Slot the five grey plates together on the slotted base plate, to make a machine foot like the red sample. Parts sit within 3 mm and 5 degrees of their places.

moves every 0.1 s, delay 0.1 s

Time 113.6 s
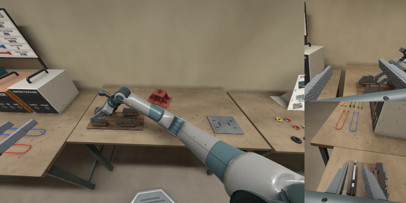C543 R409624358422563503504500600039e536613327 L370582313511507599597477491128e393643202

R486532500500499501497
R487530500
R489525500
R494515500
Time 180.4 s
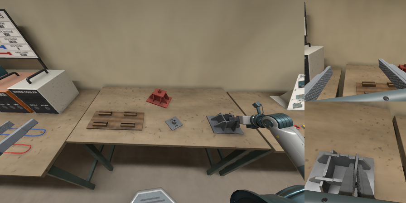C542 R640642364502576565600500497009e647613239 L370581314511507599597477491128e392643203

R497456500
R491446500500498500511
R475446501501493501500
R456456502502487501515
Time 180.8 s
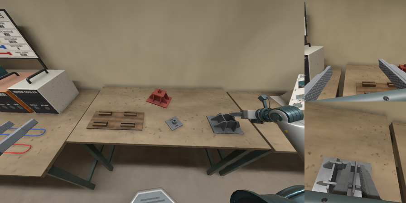C542 R639628364502576565600500498024e650608242 L370581314511507599597477491128e392643203

R440469503502483501500
R432478504503481501511
R429485504503480502500
R427490503503480502508
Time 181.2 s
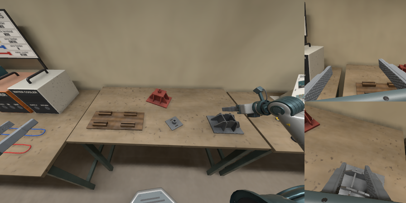C542 R619617366488574566599500517050e653602248 L370582314511507599597477491128e392643203

R427496501503480502500
R427501499503480502505
R427508497503480502500
R428513496503481502500
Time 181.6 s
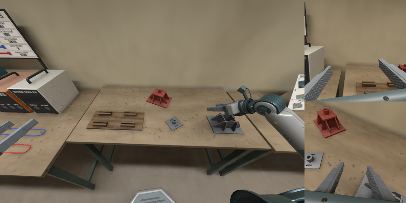C542 R594617366472572564592501539063e654601256 L370582314510507599597477491128e392643203

R430519494503481502500
R432523493503482502500
R433526492503483502500
R434528491502483502500
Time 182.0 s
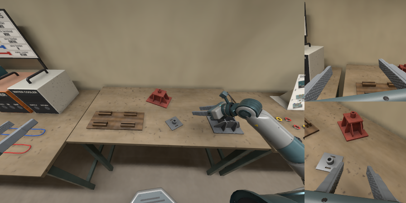C542 R574622365460570559583501556063e649607263 L370582314510507599597477491128e392643202

R438527492502484501500
R444525492502486501500
R457520493502489501500
R469514494501492501500
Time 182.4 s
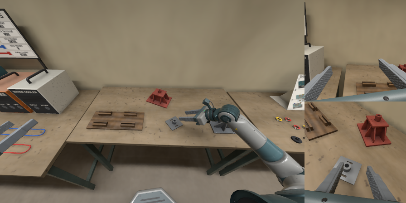C543 R552632362448568552571500570063e640617269 L370582314510507599597477491128e392643202

R483507496
hold
R498500499
hold
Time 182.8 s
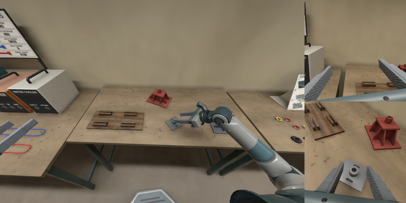C542 R544636361444567549566500575063e636621271 L370582314511507599597477491128e392643202

hold
hold
hold
R501500499
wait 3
R497508502500500500497
R493518505
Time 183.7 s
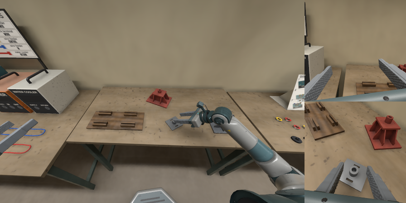C542 R544636361444567549566500575063e636621271 L370582314511507599597477491128e392643202

R489528508500500500493
R488532510501500500492
R488530509
R490524507
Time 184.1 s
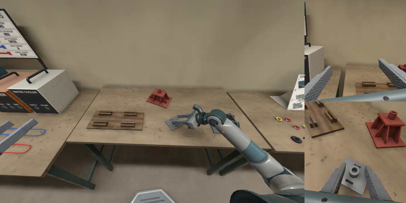C543 R541644364444567549566500575052e631626270 L370582314511507599597477491128e392643202

R494514503500500500500
hold
R500501500
R500500500500500500460
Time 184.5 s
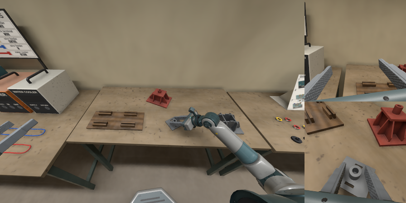C543 R538650366444567549566500575052e628629270 L370582314511507599597477491128e392643202

R500499499500500500460
R500499499500500500460
hold
hold
R500499499500500500469
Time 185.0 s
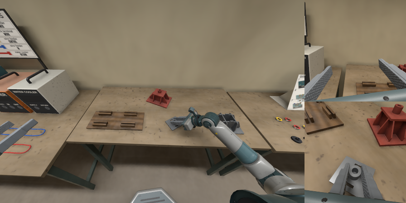C543 R538651366444567549566500575031e628629270 L370582314511507599597477491128e392643202

R500498499
R500491499
R500481499
R500467500
R501460500
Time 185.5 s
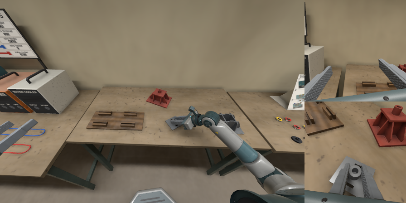C543 R538648366444568549566500575031e628629271 L370581314511507599597477491128e392643202

R501462499
R501470498
R500482498
R500491498
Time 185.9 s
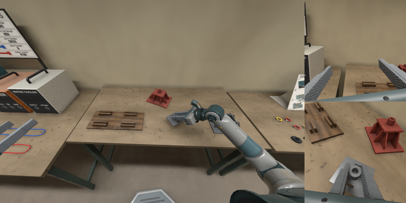C543 R539636366445567549566500575031e630625276 L370581314511507599597477491128e392643202

hold
hold
hold
R511493499501501501500
R523488499501504501500
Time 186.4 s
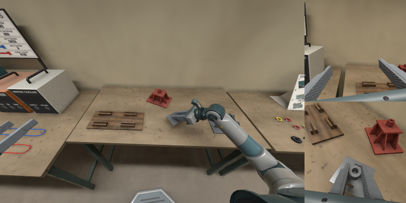C543 R538636366444567549566500575031e630625277 L370581314511507599597477491128e392643202

R540481499501507500500
R552476498500509500500
R561472498500510500500
R564472498500511500500
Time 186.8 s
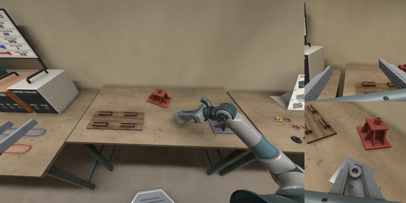C543 R552630365448567553572500570031e637619272 L370581314511507599597477491128e392643202

R566473498501511500500
R566475498501511500500
R568479498500512500500
R568483498500512500500
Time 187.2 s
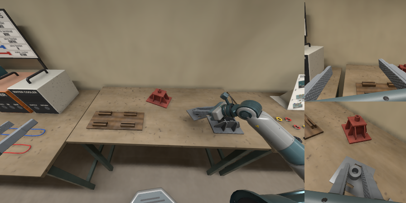C543 R572622365454567559579500561031e649607261 L370581314511507599597477491128e392643202

R569488498500512499500
R570492498501512499500
R571496498500513499500
R572500498500513500500
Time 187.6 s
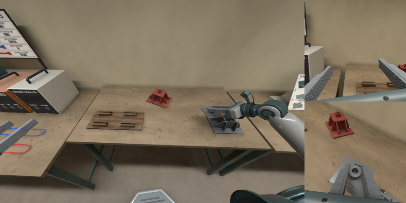C543 R598618365464567565587500549031e654601249 L370581314511507599597477491128e392643202

R571502497500513500500
R569505496500512500500
R557510496500510500500
R542516497500508500500
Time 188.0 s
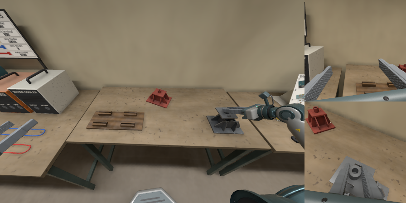C543 R620619365472567569593501537031e653603240 L370581314511507599597477491128e392643202

R523520498
R510519498
R502513498
hold
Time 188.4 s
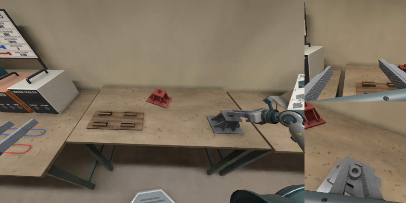C543 R631627364477567571595501531031e650607236 L370581314511507599597477491128e391643202

hold
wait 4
R498496498
hold
hold
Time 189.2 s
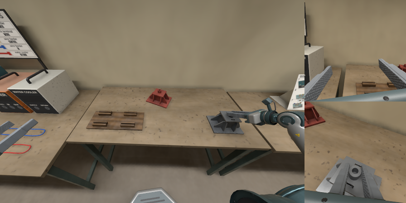C543 R631628364477567570595501530031e650608236 L370581314511507599597477491128e392643202

hold
R499498499
R499501499500500499500
R499502499
R499503498
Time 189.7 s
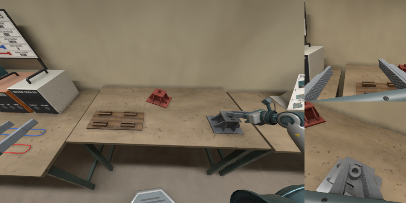C543 R631628364477567570595501530031e650608236 L370581314511507599597477491128e392643202

hold
hold
hold
hold
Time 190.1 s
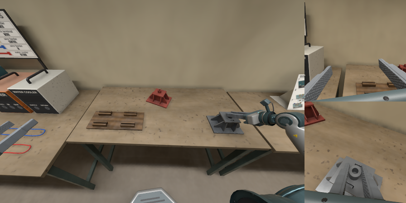C543 R630630364478568570595500530031e649608236 L370581314511507599597477491128e392643202

R499499499
R499502499
hold
hold
R499498498
